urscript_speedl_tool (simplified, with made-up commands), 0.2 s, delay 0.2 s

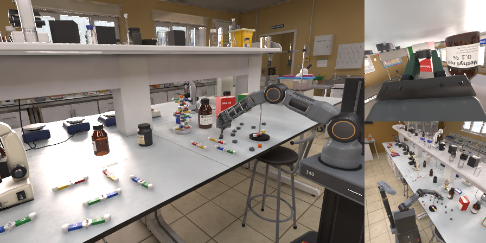R 264 419 1397, 11 49 86, -99 0 13, 29. Base. Camera 1369, -1 26 97, 100 5 0

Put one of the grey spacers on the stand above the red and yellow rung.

speedl(in_tool([-0.136, -0.171, -0.160, 0.49, 0.03, 0.26]), a=5)
rq_move(255)
set_base([0.000, 0.000, 0.00])
